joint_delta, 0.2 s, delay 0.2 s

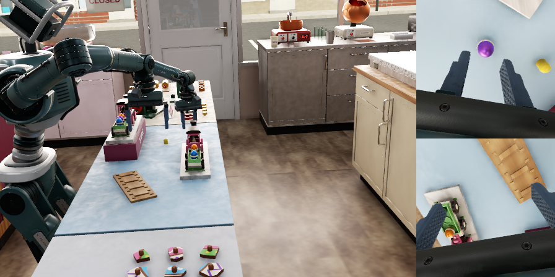R joints 123 37 -118 110 -67 76 153, 420 -151 1062, 0 0 -100, -100 0 0, 110. L joints 89 45 -105 74 -86 76 -47, 545 316 913, -1 0 -100, -97 -25 1, 39. Torso joints 430. Base. Camera 591 -1632 1508, 2 95 -32, 100 -3 -5

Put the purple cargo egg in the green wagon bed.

L482495495495489481509500 B500500500
